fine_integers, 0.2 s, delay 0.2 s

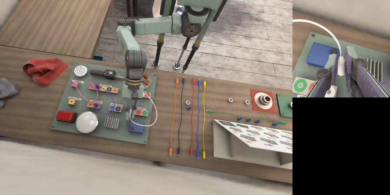R 781 -259 133, 70 -2 -72, 17 -97 19, 11. Base. Camera 932 -192 772, -35 -1 -94, -12 99 4
78069,-25923,13315,27875,3467,11230,1120,0,0,0

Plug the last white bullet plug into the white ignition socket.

77947,-25873,6970,29015,-398,11686,856,11,-13,0
